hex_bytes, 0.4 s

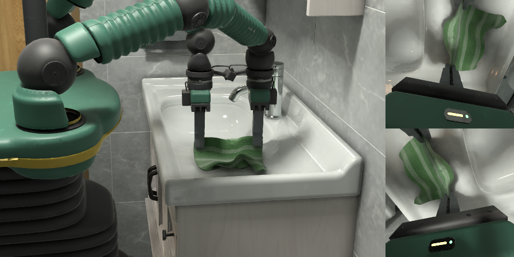R 171 546 1463, 1 100 -3, 4 3 100, 5. L 20 546 1448, 0 100 -4, 4 -4 -100, 5. Base. Camera 1376, 0 33 94, 100 -1 0

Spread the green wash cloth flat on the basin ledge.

8DB6A65F07EC81DAF5FFF7237685E48127E7B19FFF800800800
